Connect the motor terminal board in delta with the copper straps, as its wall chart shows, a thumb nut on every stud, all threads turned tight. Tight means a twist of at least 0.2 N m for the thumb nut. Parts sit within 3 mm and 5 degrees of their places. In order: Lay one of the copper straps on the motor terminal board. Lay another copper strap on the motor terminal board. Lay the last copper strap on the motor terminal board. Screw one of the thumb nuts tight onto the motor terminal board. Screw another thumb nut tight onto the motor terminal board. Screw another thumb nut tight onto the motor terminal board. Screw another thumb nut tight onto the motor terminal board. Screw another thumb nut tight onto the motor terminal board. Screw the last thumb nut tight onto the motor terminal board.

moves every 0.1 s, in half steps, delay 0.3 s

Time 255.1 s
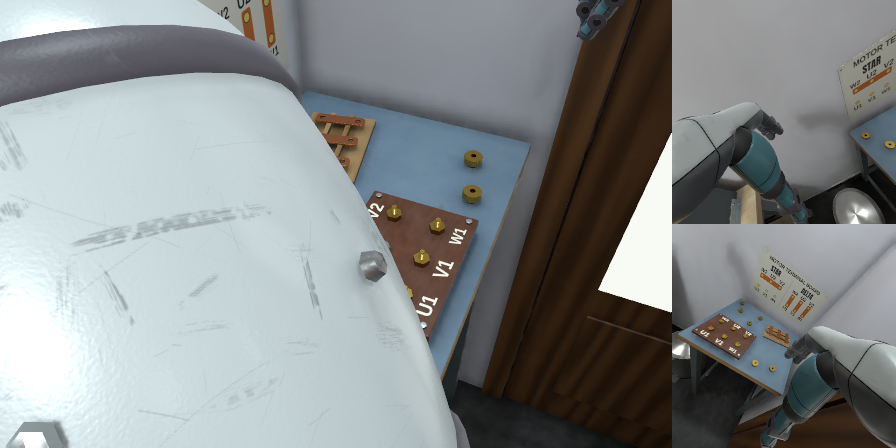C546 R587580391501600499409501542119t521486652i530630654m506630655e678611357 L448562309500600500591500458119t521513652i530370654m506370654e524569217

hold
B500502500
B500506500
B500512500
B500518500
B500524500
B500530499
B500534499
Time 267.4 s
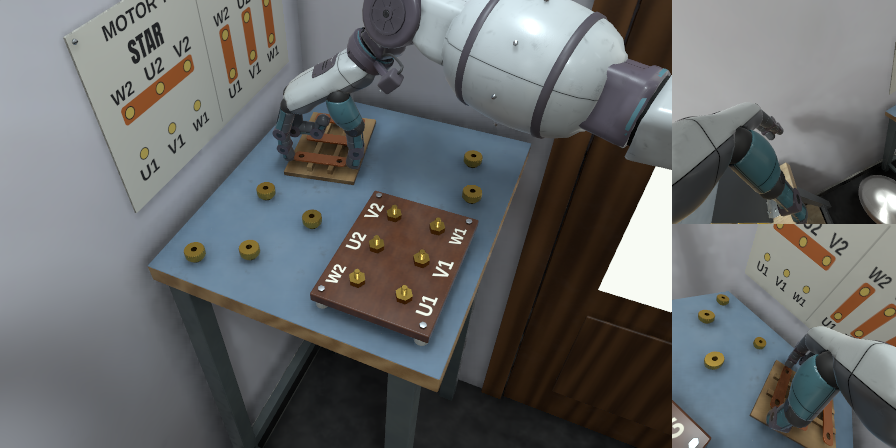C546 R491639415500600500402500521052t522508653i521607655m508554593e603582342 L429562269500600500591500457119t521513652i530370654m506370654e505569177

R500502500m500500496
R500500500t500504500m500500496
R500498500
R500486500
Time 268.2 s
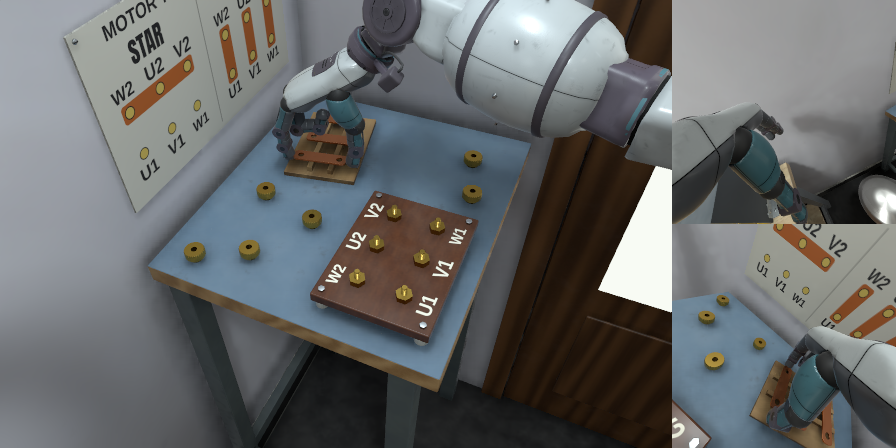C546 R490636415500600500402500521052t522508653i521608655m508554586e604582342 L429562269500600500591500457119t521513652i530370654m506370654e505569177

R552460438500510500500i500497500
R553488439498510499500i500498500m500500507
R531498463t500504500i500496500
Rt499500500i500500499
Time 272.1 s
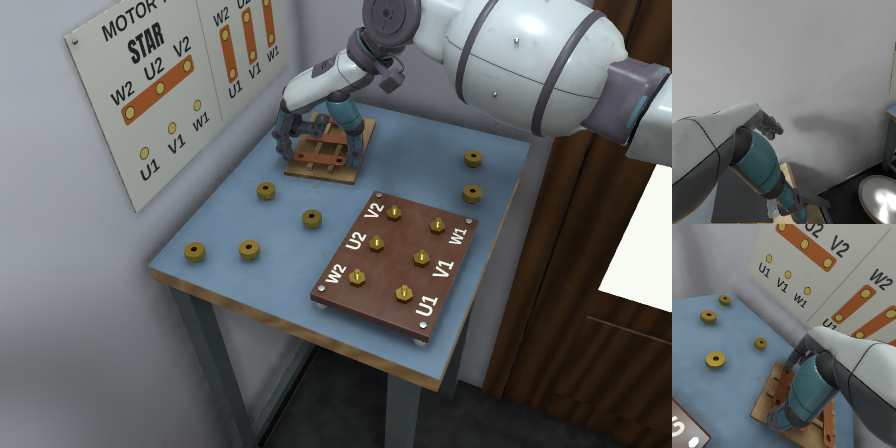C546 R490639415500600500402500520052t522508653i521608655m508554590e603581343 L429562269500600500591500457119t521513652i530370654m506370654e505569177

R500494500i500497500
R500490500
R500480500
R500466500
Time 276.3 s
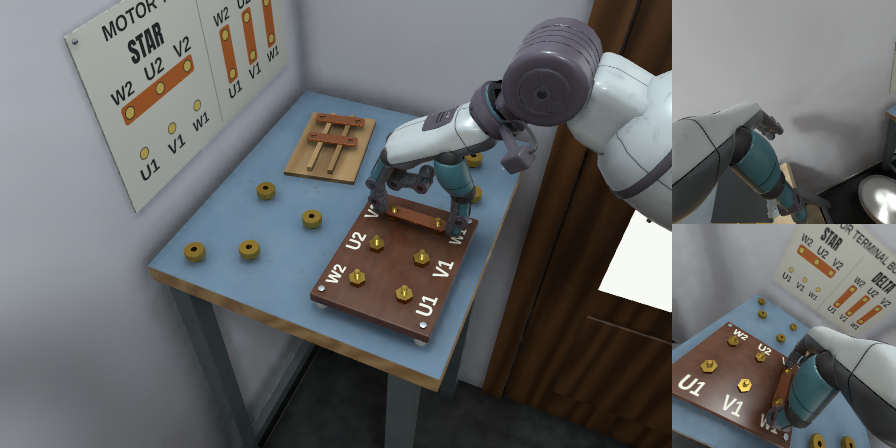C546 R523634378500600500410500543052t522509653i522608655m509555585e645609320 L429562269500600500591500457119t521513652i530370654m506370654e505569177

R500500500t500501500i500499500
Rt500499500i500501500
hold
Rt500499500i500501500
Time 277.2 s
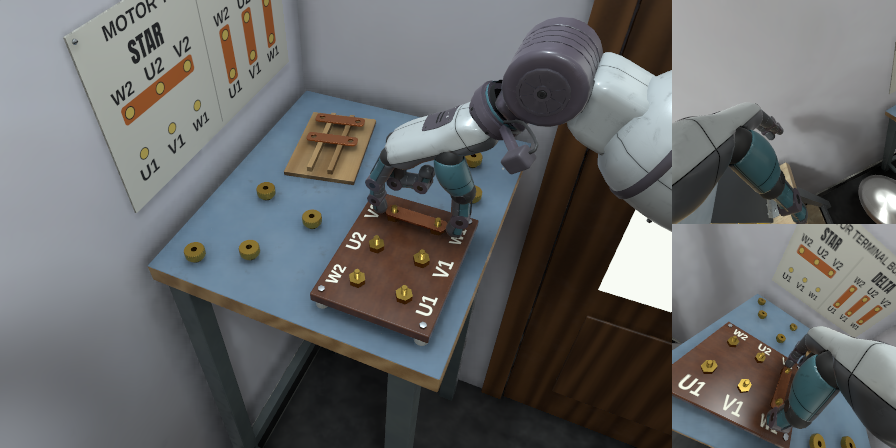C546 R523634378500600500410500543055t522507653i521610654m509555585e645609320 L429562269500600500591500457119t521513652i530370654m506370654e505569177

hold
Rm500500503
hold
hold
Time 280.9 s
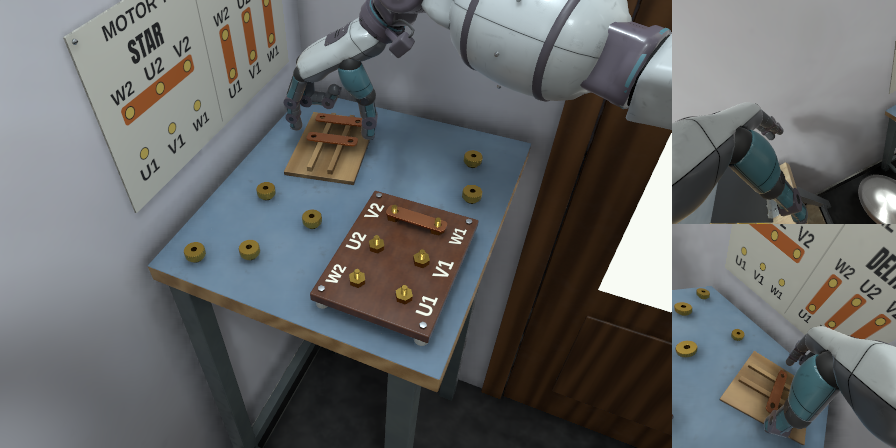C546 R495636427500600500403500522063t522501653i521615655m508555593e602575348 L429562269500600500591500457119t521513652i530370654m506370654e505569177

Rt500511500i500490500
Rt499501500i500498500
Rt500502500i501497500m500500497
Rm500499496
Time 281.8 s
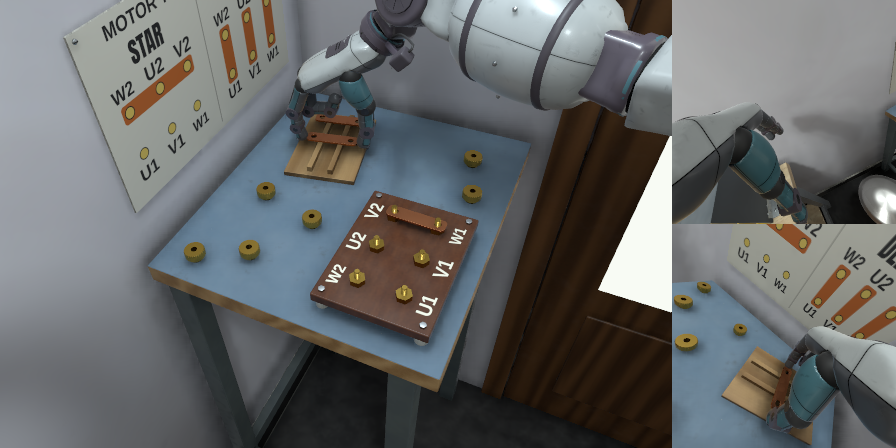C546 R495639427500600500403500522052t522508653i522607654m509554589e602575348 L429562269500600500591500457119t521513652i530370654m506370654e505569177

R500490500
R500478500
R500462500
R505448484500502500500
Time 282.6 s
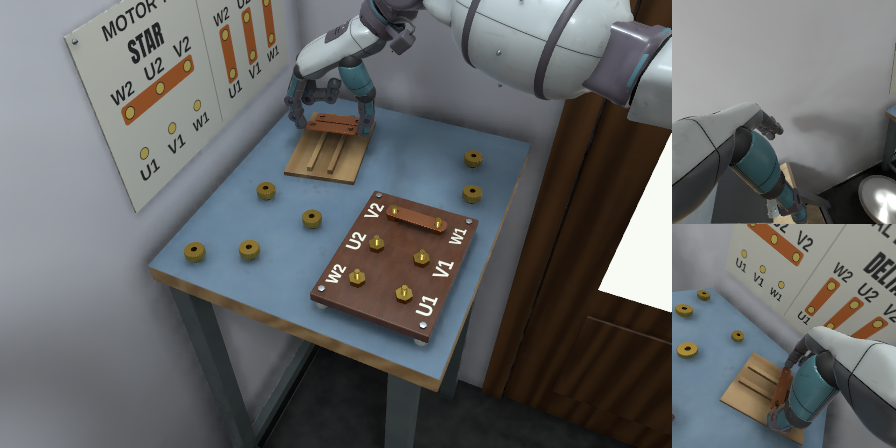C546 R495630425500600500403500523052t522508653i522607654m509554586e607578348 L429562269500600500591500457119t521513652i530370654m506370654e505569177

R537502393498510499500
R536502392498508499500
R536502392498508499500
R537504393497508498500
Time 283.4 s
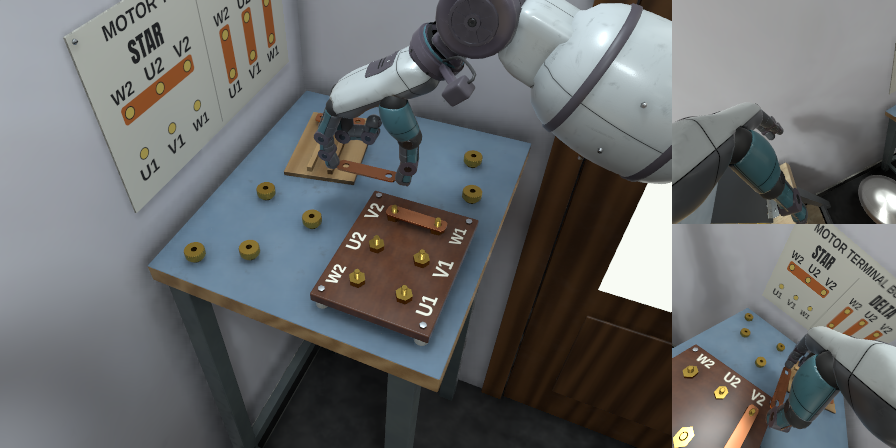C546 R510624386500600501406499535052t522508653i522606654m509554585e632603328 L429562269500600500591500457119t521513652i530370654m506370654e505569177

R520526439498504499500e523526453
R511524469
R504516490498502499500
hold
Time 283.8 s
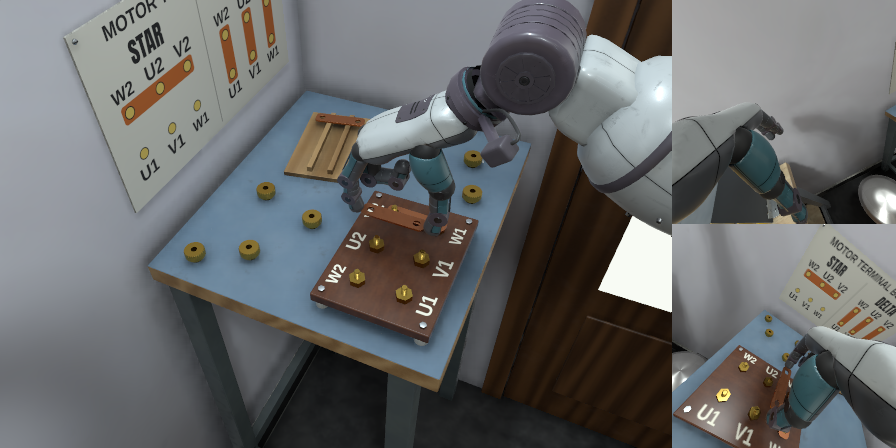C546 R516626367499600501409499541052t522508653i522606654m509554585e640610317 L429562269500600500591500457119t521513652i530370654m506370654e505569177

R500500500498500499500
hold
hold
hold
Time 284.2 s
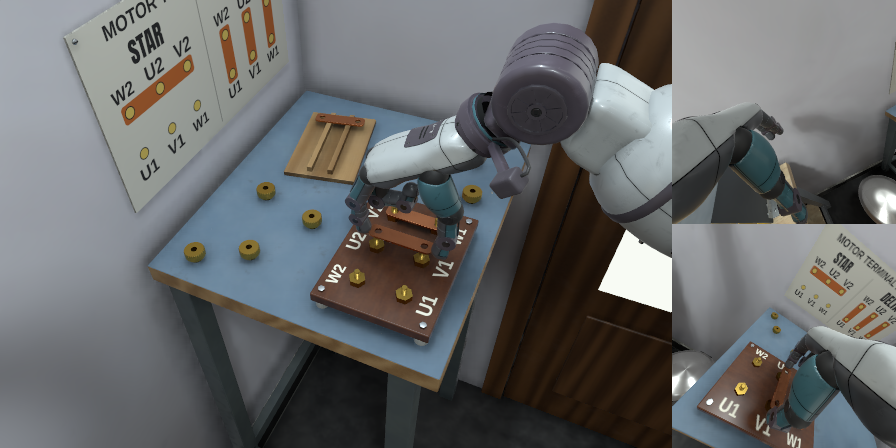C546 R517629365500600500409500542052t522508653i522606654m509554585e641611316 L429562269500600500591500457119t521513652i530370654m506370654e505569177

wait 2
R499504502500502500500
R499510502500504500500
R498512499
R498510499
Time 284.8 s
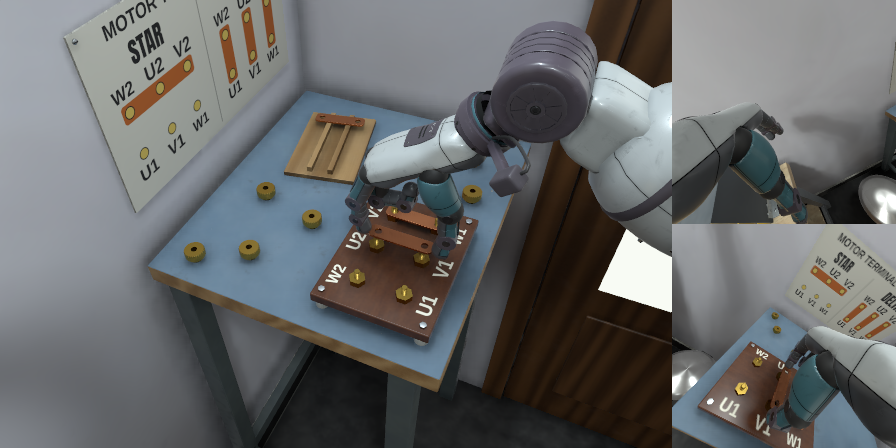C546 R517629365500600500409500542052t522508653i522606654m509554585e640611316 L429562269500600500591500457119t521513652i530370654m506370654e505569177

R499506502
R499506502t499504500
R499506502
R499506502
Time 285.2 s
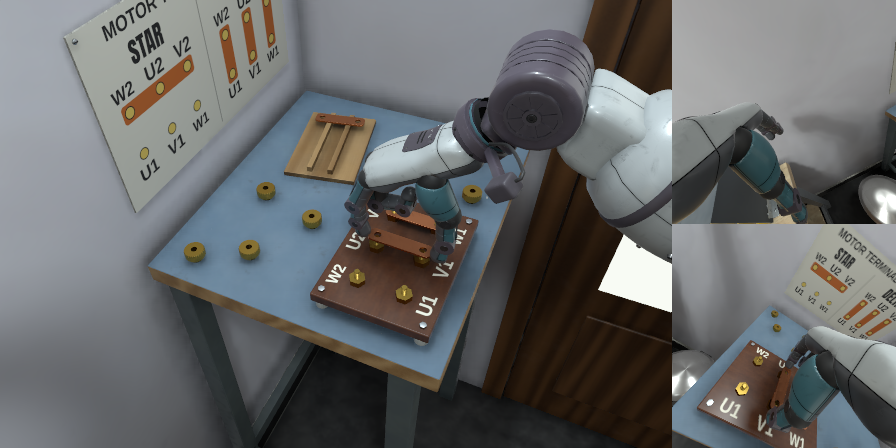C546 R517631365500600500410500543052t522508653i522606654m509554585e640611315 L429562269500600500591500457119t521513652i530370654m506370654e505569177

R499508502
R500512500
R500514500
R500512500
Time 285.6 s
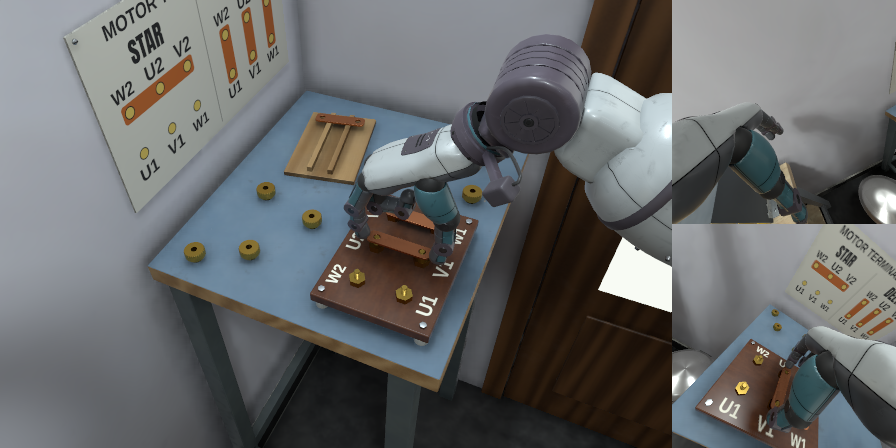C546 R517632365500600500410500543052t522508653i522606654m509554585e640612315 L429562269500600500591500457119t521513652i530370654m506370654e505569177

hold
R500504500
hold
hold
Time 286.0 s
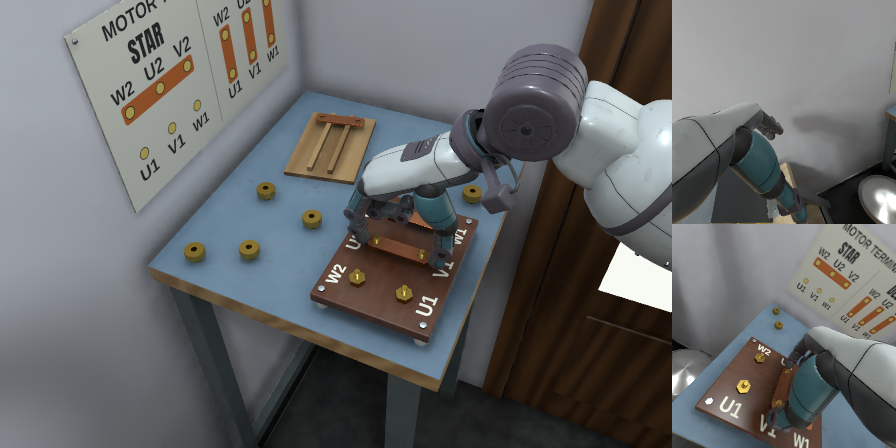C546 R516634365500600500410500543052t522508653i522606654m509554585e641612314 L429562269500600500591500457119t521513652i530370654m506370654e505569177

R502502501
R502500501t501504500i500497500
Rt500501500i500499500
Rt500499500i500501500
R500500500
Rt500499500i500501500
Rt500498500i500501500
Rt500496500i500503500
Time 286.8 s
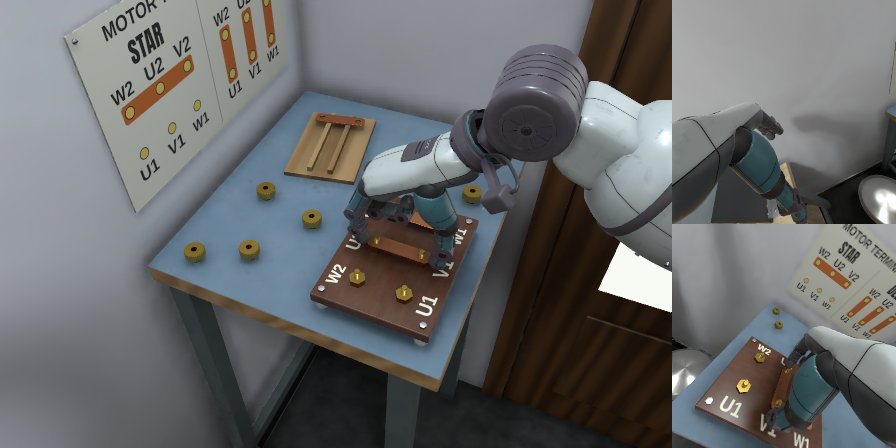C546 R517634365500600500410500543055t522506653i522608654m509554585e641612314 L429562269500600500591500457119t521513652i530370654m506370654e505569177

Rt500494500i500506500m500500502
Rt500494500i500508500m500500505
Ri500505500m500500506
Rt500499500
Rm500500502
Rm500500501
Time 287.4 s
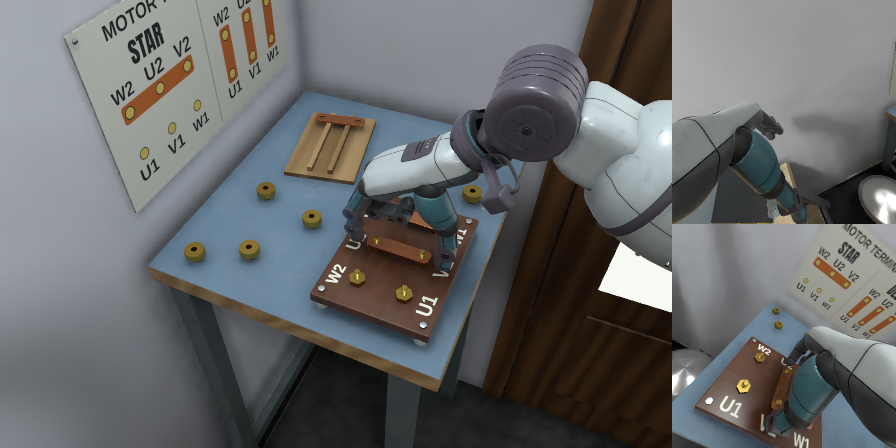C546 R517634365500600500410500543065t522500653i522616654m509554590e641612314 L429562269500600500591500457119t521513652i530370654m506370654e505569177

Rm500500501
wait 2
R500496500t500501500i500499500
R499478502
R498460511
R490450538503498499500
R482454569503494499500
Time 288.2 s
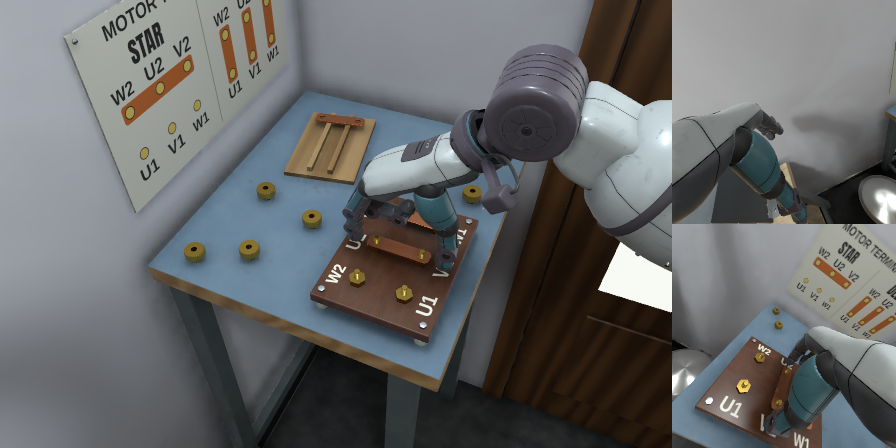C546 R517634365500600500410500543064t521500653i522616654m509554593e641612315 L429562269500600500591500457119t521513652i530370654m506370654e505569177

R476470594503492499500
R474490604503492499500
R474500607503492499500
R473498609503492499500
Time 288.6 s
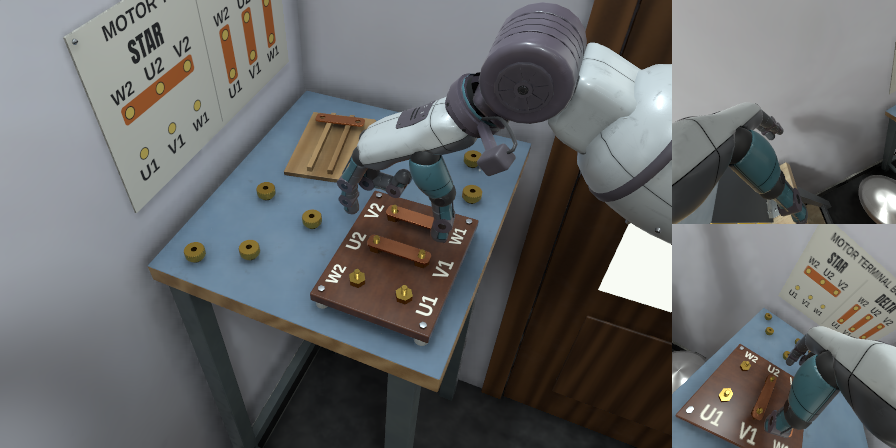C546 R513624377500600501408500540064t522501653i522615654m509554593e635606324 L429562269500600500591500457119t521513652i530370654m506370654e505569177

R473498609504492500500
R474500607504492500500
R474500607504492500500
R473498609504492500500
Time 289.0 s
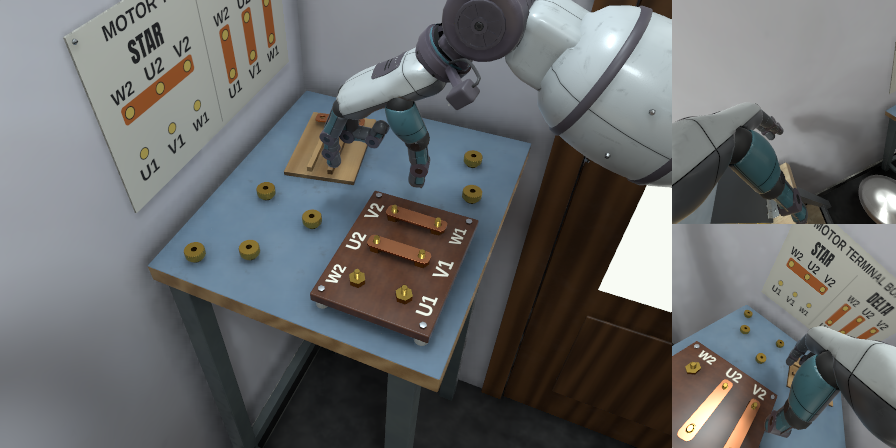C546 R508624396501600503406501535064t522501653i522615654m509554593e626596336 L429562269500600500591500457119t521513652i530370654m506370654e505569177

R473500609506494499500
R473502606506494499500
R475508603504492500500
R476516596506492502500
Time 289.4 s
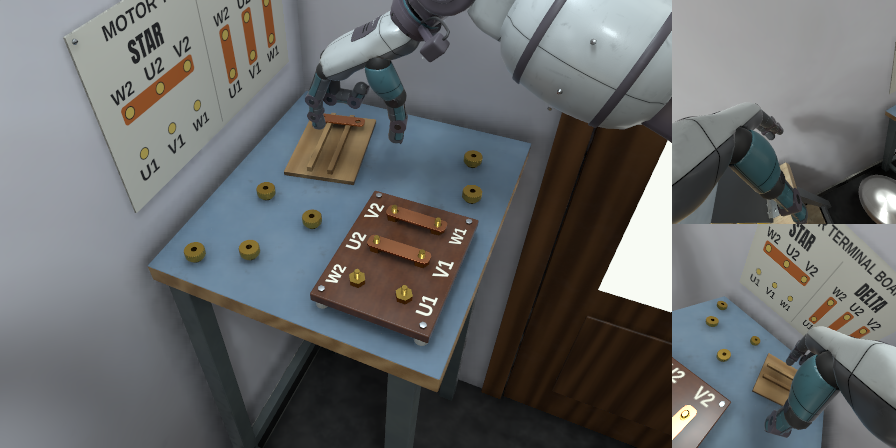C546 R503624418502600505404500530064t522501653i522615654m509554593e615584346 L429562269500600500591500457119t521513652i530370654m506370654e505569177

R485528569
R491532537504498500500
R496524514
R498508503
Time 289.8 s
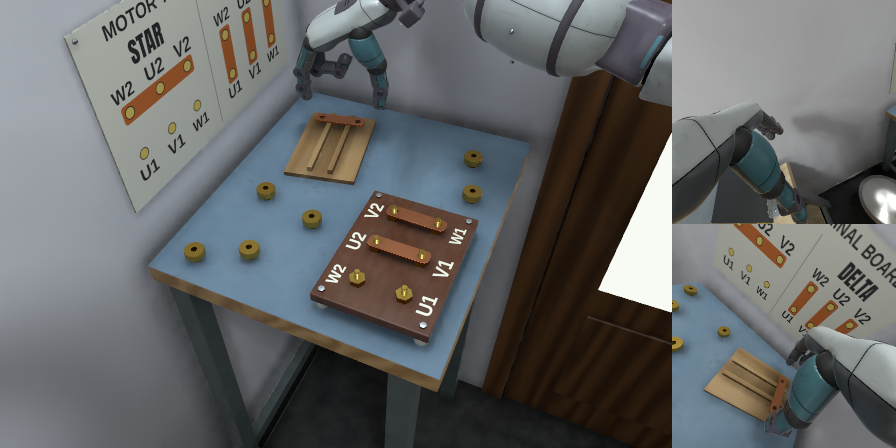C546 R498626438502600507403500525064t521501653i522615654m509554593e602568353 L429562269500600500591500458119t521513652i530370654m506370654e505569177

hold
hold
hold
hold
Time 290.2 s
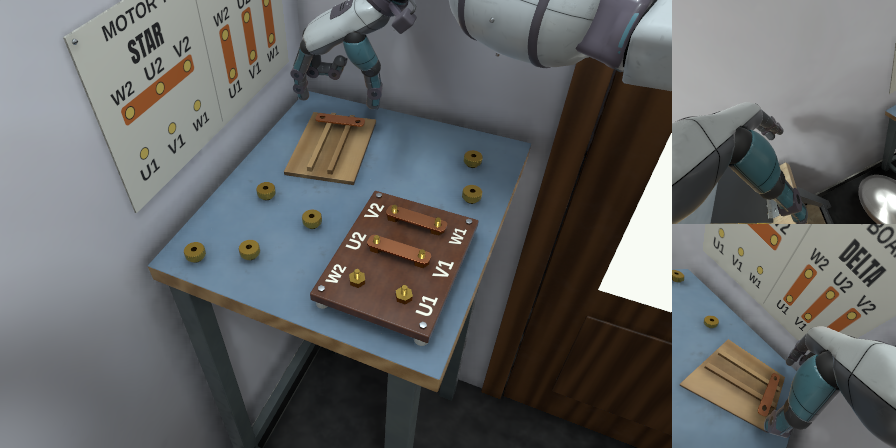C546 R497630441502600508403500524064t522501653i522615654m509554593e600566353 L429562269500600500591500457119t521513652i530370654m506370654e505569177

hold
hold
hold
R502512497500498500500
R503524492
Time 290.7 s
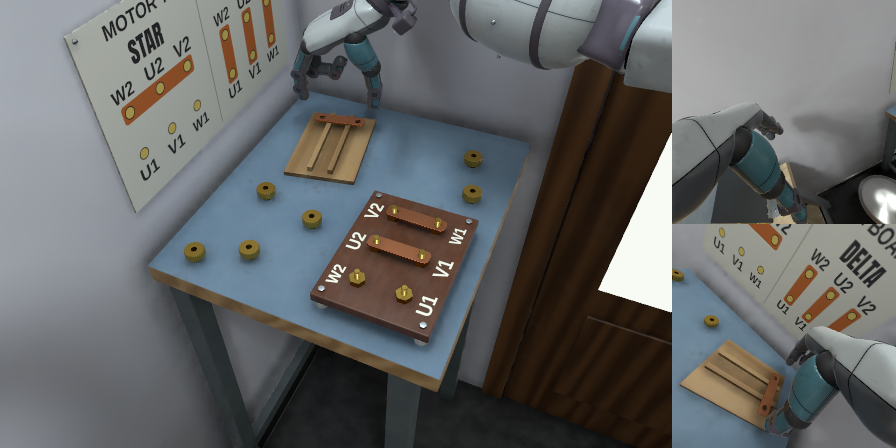C546 R497630441502600508403500524064t522501653i522615654m509554593e600567353 L429562269500600500591500457119t521513652i530370654m506370654e505569177

R503536492
R500536496t500503500i500496500
R501530498t500507500i500493500
R501522498t500510500i500490500
R500512500t500511500i500490500
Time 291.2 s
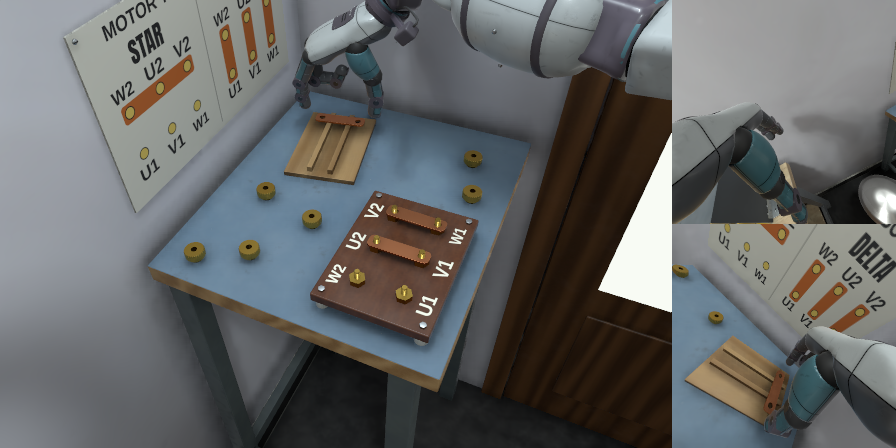C546 R498635440502600508403500523063t522501653i522615654m509554593e600568352 L429562269500600500591500457119t521513652i530370654m506370654e505569177

Rt500511500
Rt500503501i500496501m500500499
Rm500500497
Rm500499496
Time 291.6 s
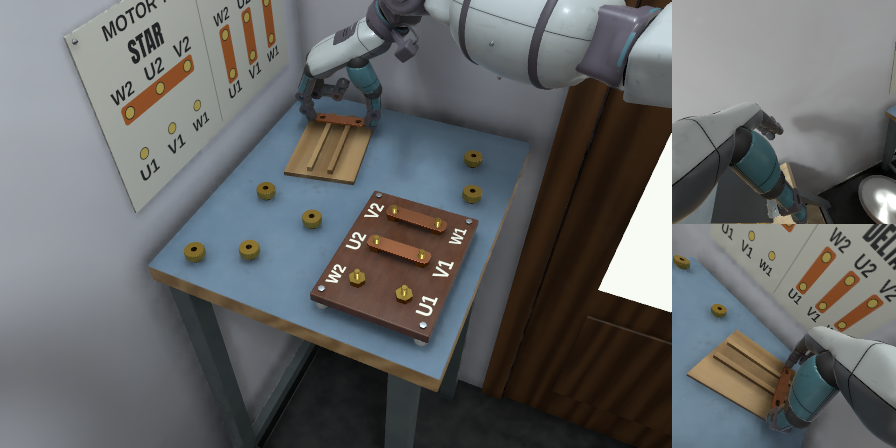C546 R498639440502600508403500523052t522508653i521607654m509554593e599568352 L429562269500600500591500457119t521513652i530370654m506370654e505569177

Rm500500496
Rt500504500m500500497
R500500500
Rm500500498
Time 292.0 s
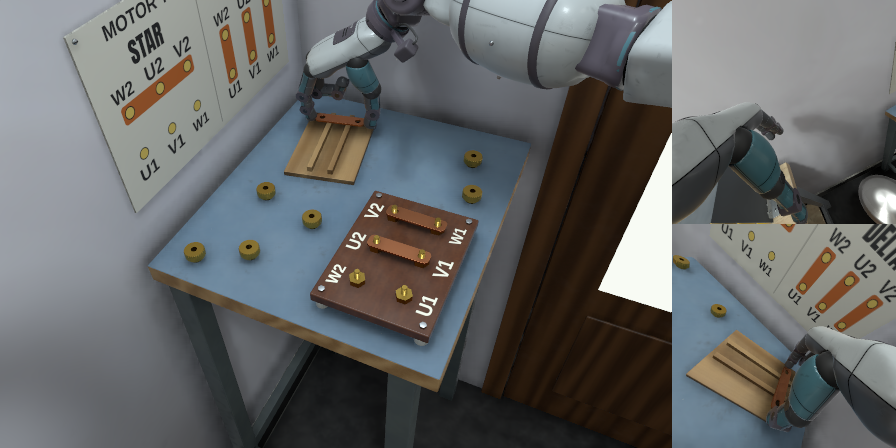C546 R498639440502600509403500523052t521508654i521607655m509554589e599568352 L429562269500600500591500457119t521513652i530370654m506370654e505569177

R500496500
R500492500
R500480500
R500462500
R502446485i500498500
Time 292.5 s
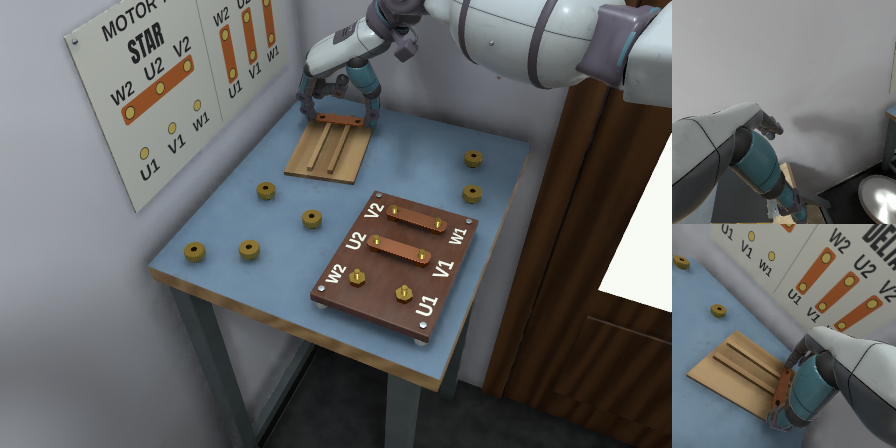C546 R498638440502600508403500523052t521508654i521607655m509554586e600568352 L429562269500600500591500457119t521513652i530370654m506370654e505569177

R506438457500502500500t500502500i500498500
R510450428498504499500t500499500i500501500m500500503
R509474442t500502500i500499500m500500507
Rt500504500i500496500
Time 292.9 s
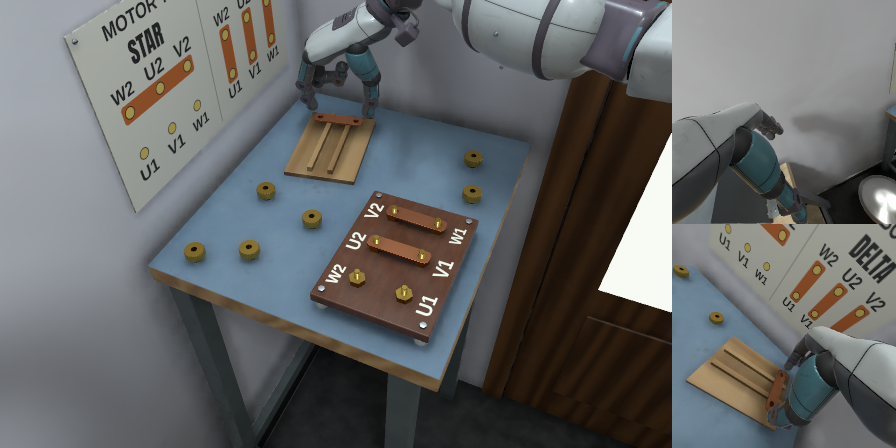C546 R498630438502600509403500523046t521512654i521603655m509554586e605572352 L429562269500600500591500457119t521513652i530370654m506370654e505569177

Ri500497500
Rt500504500i500497500
R500502500500500500500i500497499
Rt500499500i500500499
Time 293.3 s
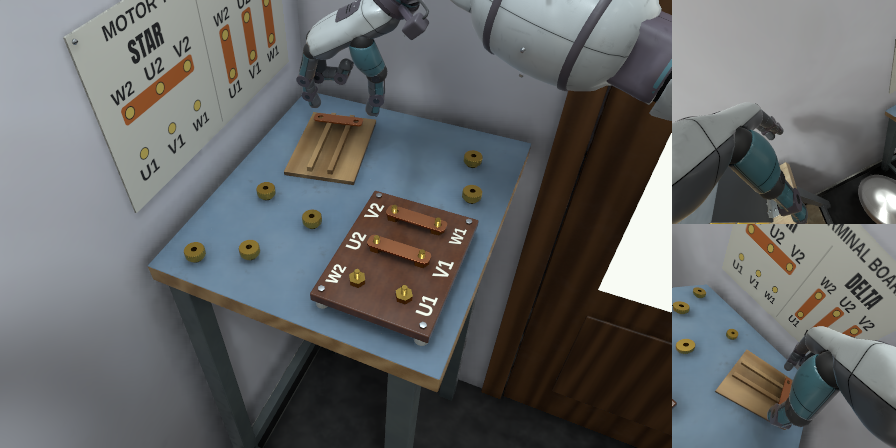C546 R499624429502600509403500525042t521514654i521600655m509554592e610578349 L429562269500600500591500457119t521513652i530370654m506370654e505569177

Rt500501500i500501500
Ri500501500
hold
R498500506t500497500i500503500
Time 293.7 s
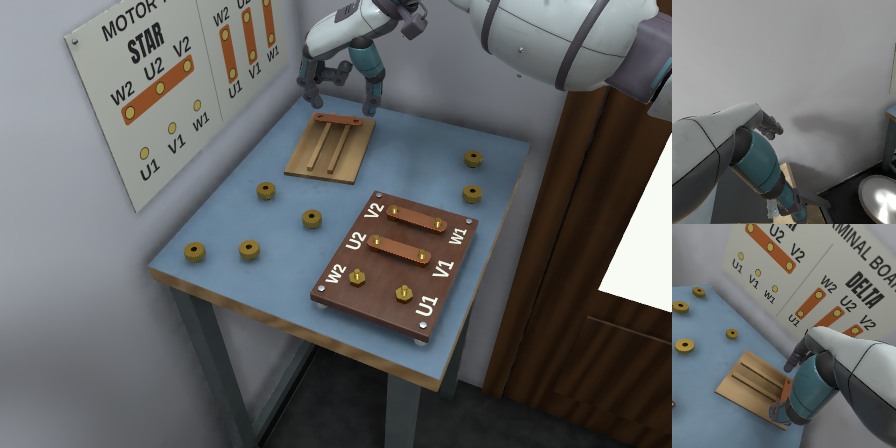C546 R499625429502600508403500525039t521516654i521598654m509554593e610578349 L429562269500600500591500457119t521513652i530370654m506370654e505569177

R495496518t500493500i500507500
R493496536t500490500i500510500
R491506551t500489500i500510500
R491522556t500490500i500510500
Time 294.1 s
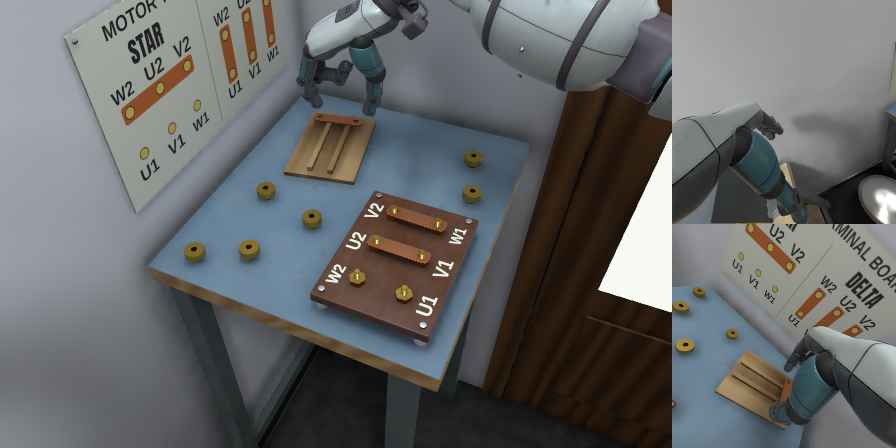C546 R499625430502600508403500525041t521516654i521601655m509554593e609577350 L429562269500600500591500457119t521513652i530370654m506370654e505569177

R492530538
R496530517
R500518504
R499504502
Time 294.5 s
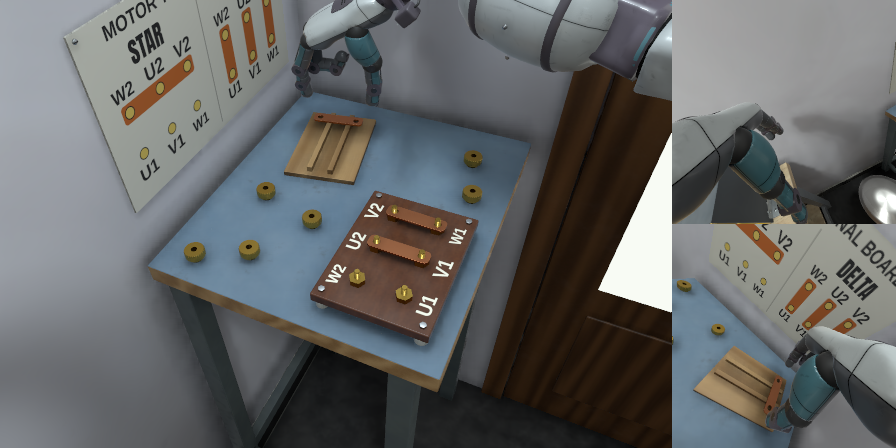C546 R497627439502600508403500525060t521503654i521614655m509554593e601568353 L429562269500600500591500457119t521513652i530370654m506370654e505569177

hold
L500500500
hold
hold
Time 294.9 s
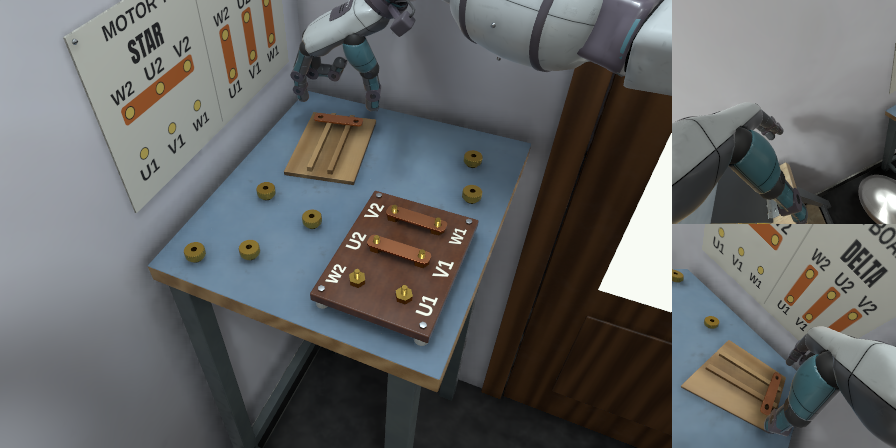C546 R497630440502600508403500525063t521501654i521615655m509554593e600567353 L429562269500600500591500457119t521513652i530370654m506370654e505569177

hold
hold
hold
R501512498500498500500
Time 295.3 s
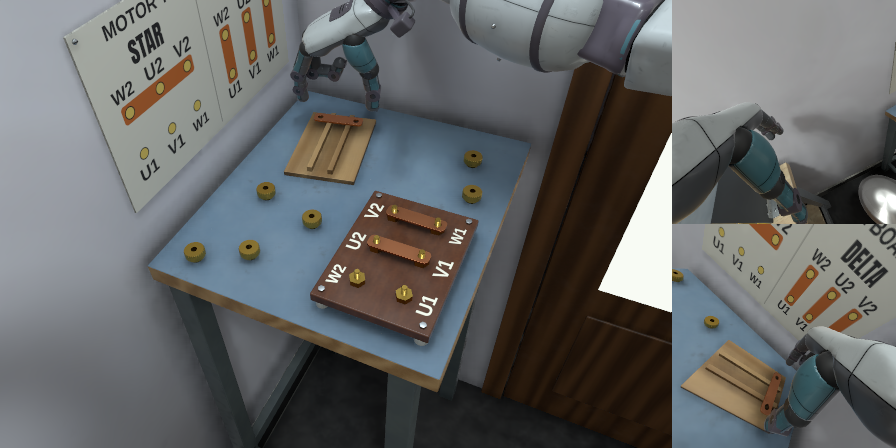C546 R497630440502600508403500525063t521501654i521615655m509554593e600567353 L429562269500600500591500457119t521513652i530370654m506370654e505569177

R499524497
R499536497500498500500
R498534499500498500500
R500530500
R500522500
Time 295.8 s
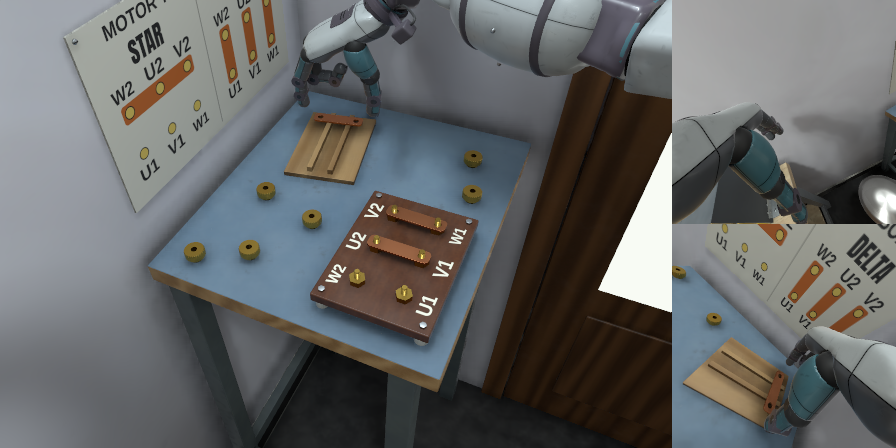C546 R497634440502600508403500524063t521501654i521615655m509554593e599567352 L429562269500600500591500457119t521513652i530370654m506370654e505569177

hold
hold
R500500500
Ri500498500
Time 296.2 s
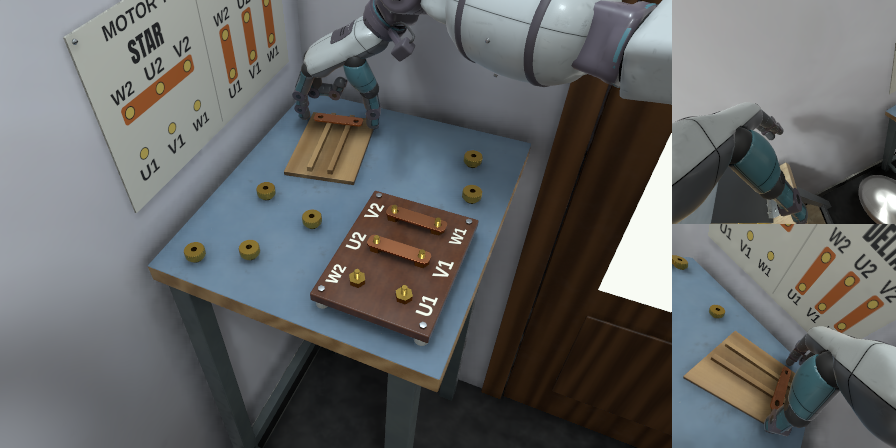C546 R497639440502600508403500523063t521501654i521615655m509554593e598567352 L429562269500600500591500457119t521513652i530370654m506370654e505569177

Rt500503500i500494500
Rt500507500i500491500
Rt500510500i500490500
Rt500510500i500490500
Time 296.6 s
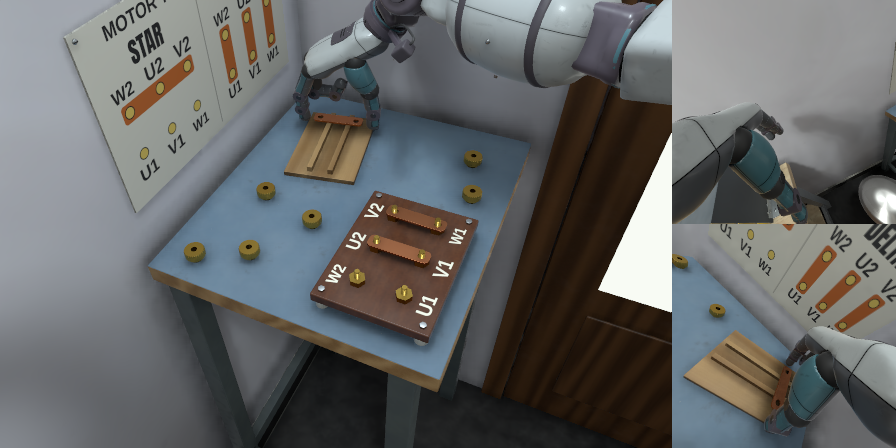C546 R497639440502600508403500523060t521502654i521611655m509554593e598567352 L429562269500600500591500457119t521513652i530370654m506370654e505569177

Rt500499500i500499500
Rt500501500i500497500m500500498
Rm500500496
Rt500503500
Rt500504500i501496500m500500496
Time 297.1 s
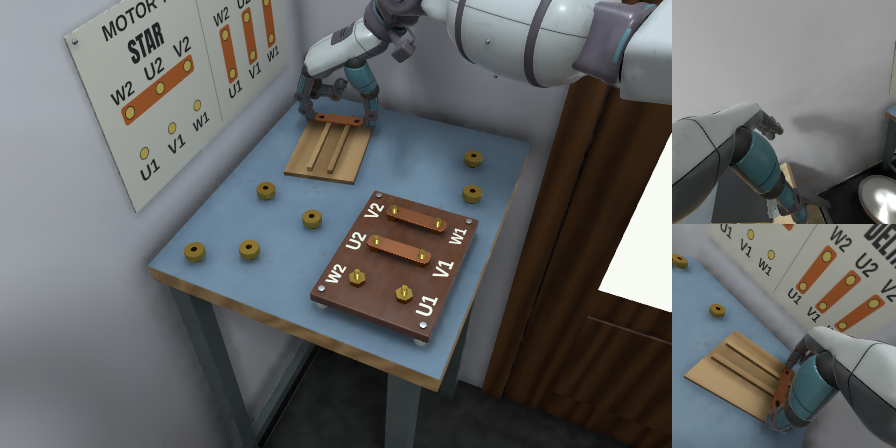C546 R497639440502600508403500523054t521506654i521606654m509554592e598567352 L429562269500600500591500457119t521513652i530370654m506370654e505569177

Rm500500497
hold
Rm500500499
hold
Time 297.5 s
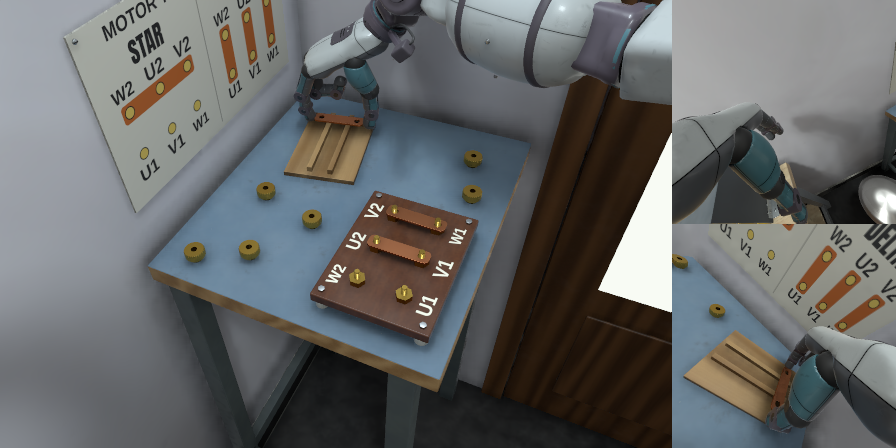C546 R497639440502600508403500523053t521506653i522605654m509554587e598567352 L429562269500600500591500457119t521513652i530370654m506370654e505569177

R500498500
R500496500
R500494500
R500490500
R501480498
R501462498
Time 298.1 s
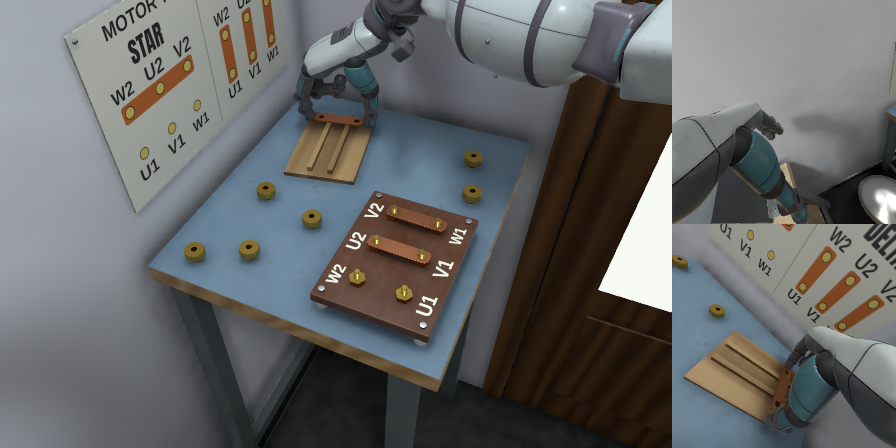C546 R497638440502600508403500523053t521506653i522605654m509554586e598567352 L429562269500600500591500457119t521513652i530370654m506370654e505569177

R502446485
R506436457500502500500
R511450424500504500500
R515474403500506500500
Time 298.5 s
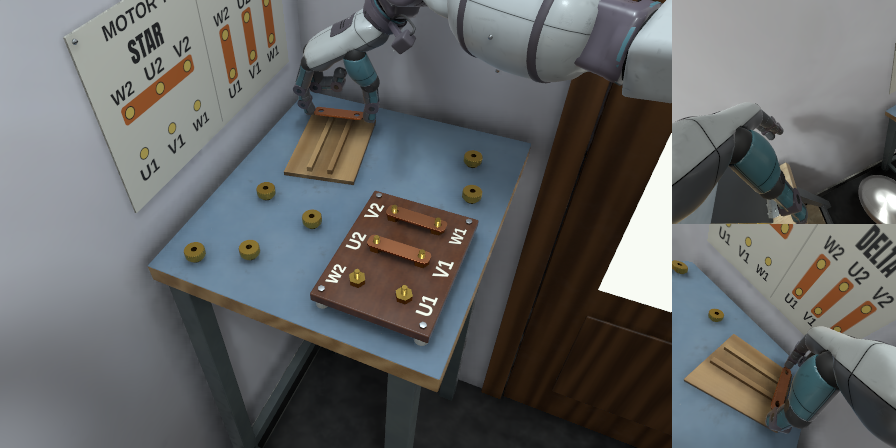C546 R497633440502600509403500523053t521506653i522605654m509554586e601569352 L429562269500600500591500457119t521513652i530370654m506370654e505569177

R517492392498508499500
R517500388498508499500
R516502387498506499500
R516504387497506501500
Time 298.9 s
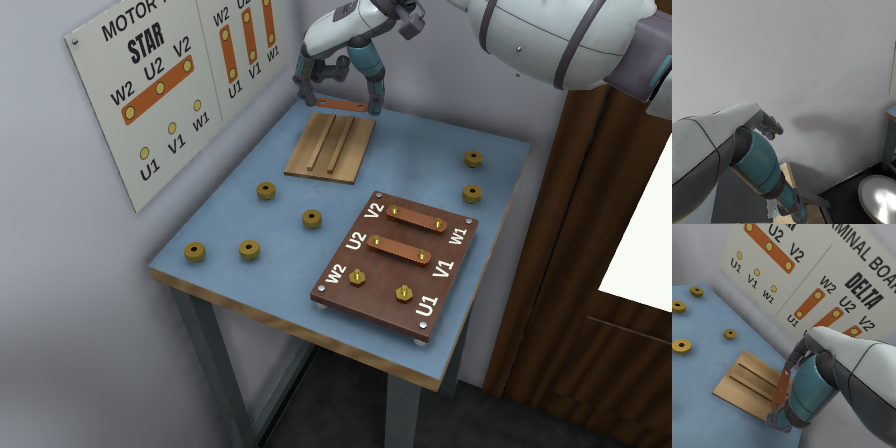C546 R499624424502600510404499527053t521506653i522605654m509554586e614583346 L429562269500600500591500457119t521513652i530370654m506370654e505569177

R516502387497506501500
R516502387498506499500
R516502387498506499500
R516504387497506498500e524544444
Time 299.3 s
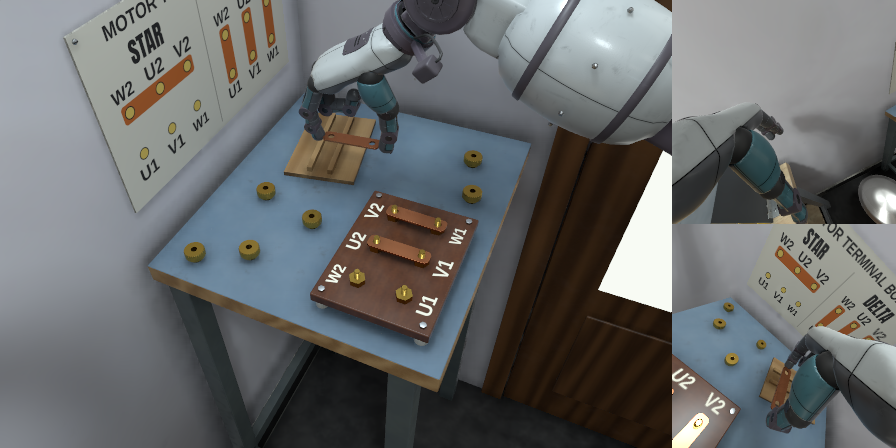C546 R503624402502600509405499532053t521506653i522605654m509554586e625595337 L429562269500600500591500457119t521513652i530370654m506370654e505569177

R516504387498506499500
R516502387499508497500
R516504389499508497500
R515508391498506499500
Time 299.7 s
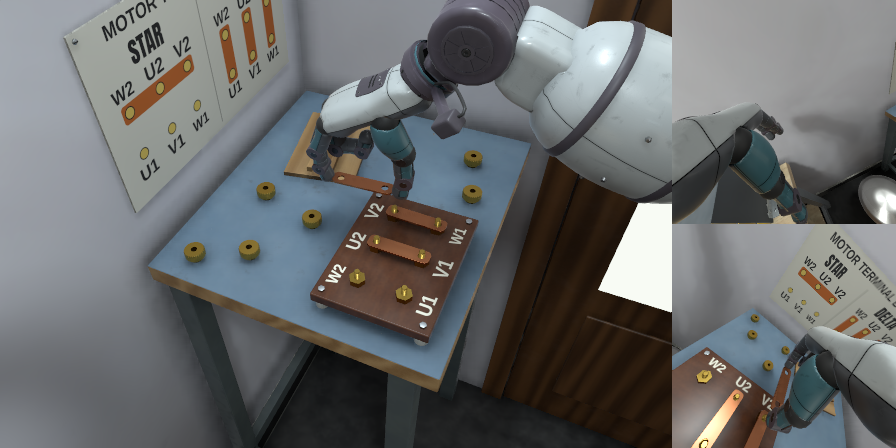C546 R506624379502600508407499536053t521506653i522605654m509554586e631604326 L429562269500600500591500457119t521513652i530370654m506370654e505569177

R512518408498504499500
R508526436498504499500
R503524469
R502514489
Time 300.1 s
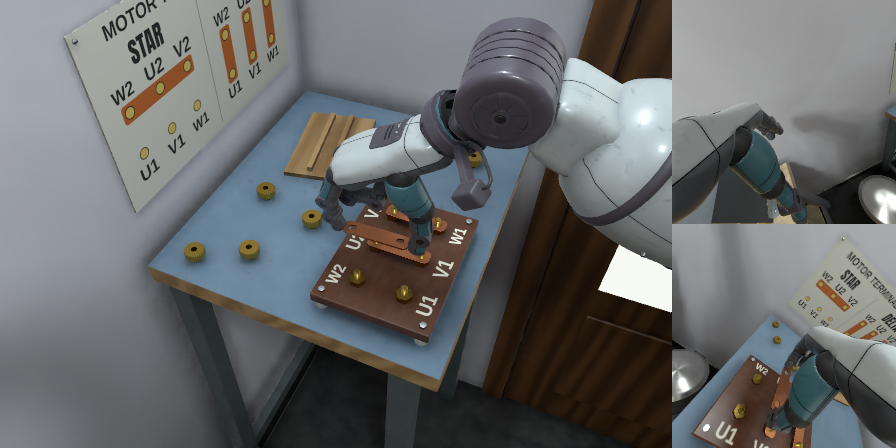C546 R510625357503600508409499540053t521506653i522605654m509554586e636611315 L429562269500600500591500457119t521513652i530370654m506370654e505569177

hold
hold
hold
Rt501504500i499497500m500500499
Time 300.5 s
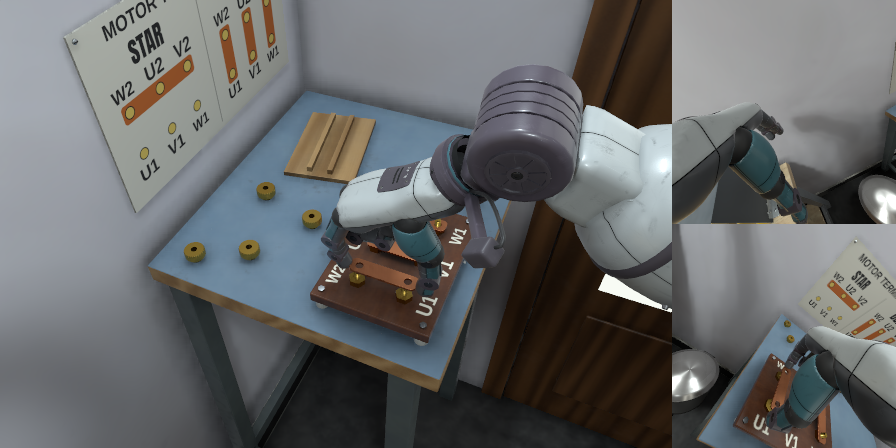C546 R511629351503600508409500542053t521506653i522605654m509554586e637612312 L429562269500600500591500457119t521513652i530370654m506370654e505569177

hold
hold
R498504499
R498506499
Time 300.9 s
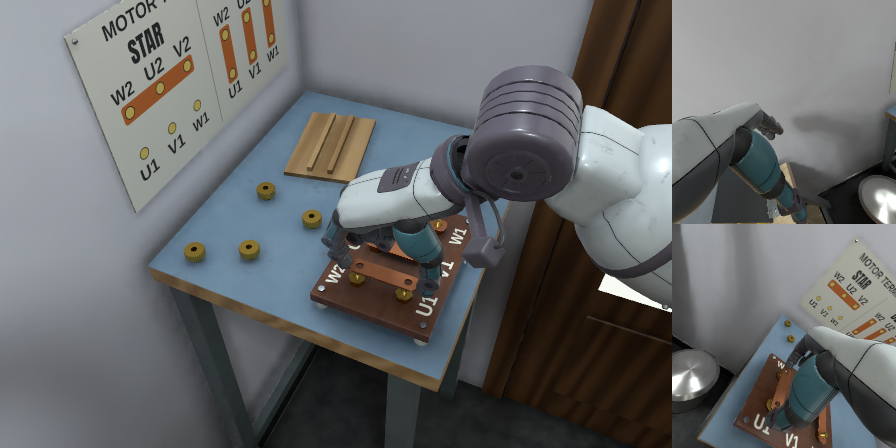C546 R511629351503600508409500542053t522506653i521605654m509554585e637612312 L429562269500600500591500457119t521513652i530370654m506370654e505569177

R498508499
R498508499
R499508502
R498506503
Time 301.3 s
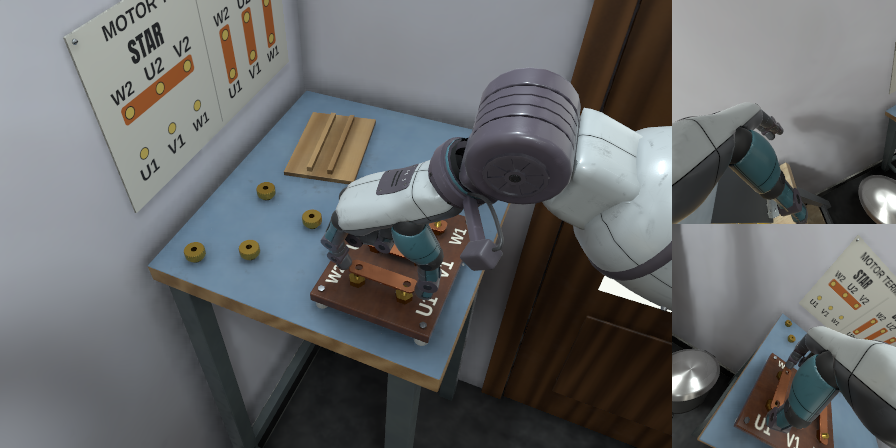C546 R510630350503600508409500542053t522506653i521605654m509554585e637613312 L429562269500600500591500457119t521513652i530370654m506370654e505569177

R500506504500502500500
R499506502
R500510500
R500512500
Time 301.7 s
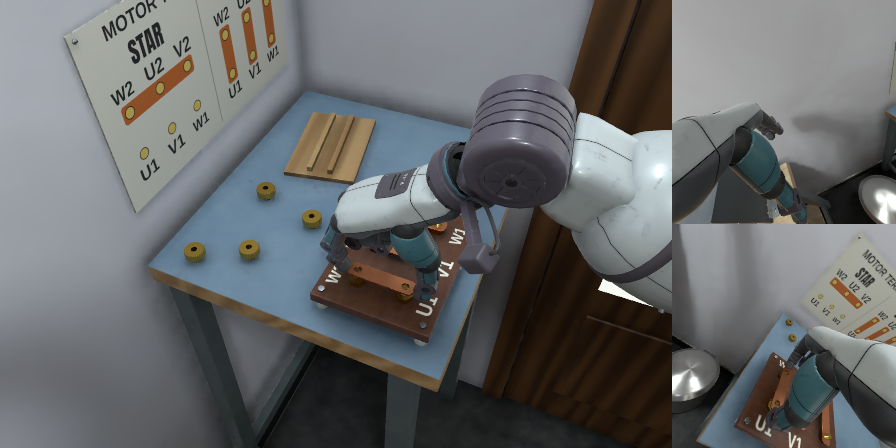C546 R510631351503600508409500542053t522506653i521605654m509554585e637613312 L429562269500600500591500457119t521513652i530370654m506370654e505569177

R500512500
R500510500
R500506500t499503500i501496500
hold
